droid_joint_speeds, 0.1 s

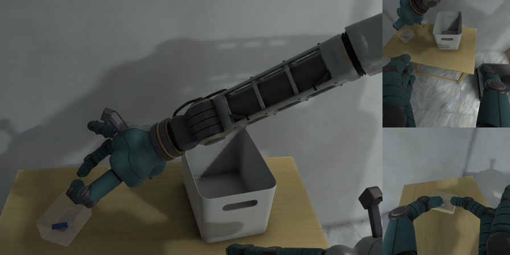R joints -27 81 -59 68 -6 -6 141, 1120 -262 142, 81 -27 -51, -32 -95 -1, 22, tips 0 -27 208, 37 164 207, 0 24 211, -37 161 210. L joints 13 39 -3 91 39 59 -37, 750 138 243, 10 -77 -63, -99 -8 -7, 202, tips 0 120 232, 37 -117 234, 0 -117 234, -37 -117 234. Torso joints 44. Camera 1027 523 810, -18 -80 -57, -97 23 -1

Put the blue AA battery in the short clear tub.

[-0.28, -0.14, -0.11, 0.45, -0.26, -0.15, 0.29, 0.89, 0.000, 0.000, 0.000, 0.000, 0.000, 0.000, 0.000, 0.000, 0.000, 0.000, 0.000, 0.000, -0.01, -0.01, 0.00, 0.00, 0.00, 0.01, 0.02, 0.00, 0.000, 0.000, 0.000, 0.000, 0.000, 0.000, 0.000, 0.000, 0.000, 0.000, 0.000, 0.000, -0.011]
